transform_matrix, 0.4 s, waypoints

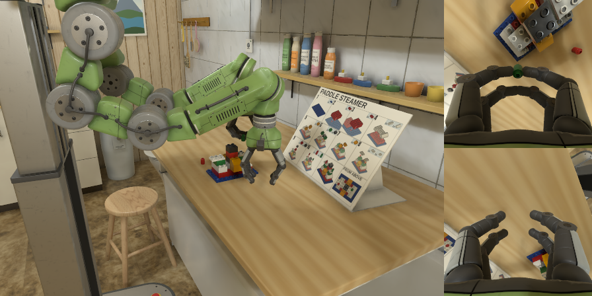R 466 -242 956, 0 0 -100, -88 48 0, 40, tips 18 -28 146, 18 28 146, -18 27 146, -18 -27 146. L 519 49 966, 3 2 -100, -84 54 -2, 10, tips 18 12 130, 18 -14 130, -18 -5 129, -18 5 130. Base. Camera 132 -988 1360, 26 89 -36, 96 -29 -2
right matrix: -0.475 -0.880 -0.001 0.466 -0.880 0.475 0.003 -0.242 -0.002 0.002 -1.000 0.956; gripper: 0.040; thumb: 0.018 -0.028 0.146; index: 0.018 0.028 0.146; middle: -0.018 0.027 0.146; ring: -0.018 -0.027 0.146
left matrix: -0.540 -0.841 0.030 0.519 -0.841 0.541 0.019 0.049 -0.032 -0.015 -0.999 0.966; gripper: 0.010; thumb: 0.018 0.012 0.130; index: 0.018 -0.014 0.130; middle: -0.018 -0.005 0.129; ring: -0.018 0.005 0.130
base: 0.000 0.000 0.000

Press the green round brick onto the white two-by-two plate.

right matrix: -0.468 -0.884 0.003 0.467 -0.884 0.468 0.000 -0.241 -0.001 -0.003 -1.000 0.956
left matrix: -0.610 -0.792 0.025 0.501 -0.792 0.610 0.011 0.023 -0.024 -0.013 -1.000 0.947; gripper: 0.000; thumb: 0.018 0.003 0.124; index: 0.018 0.001 0.121; middle: -0.018 0.009 0.120; ring: -0.018 -0.009 0.121
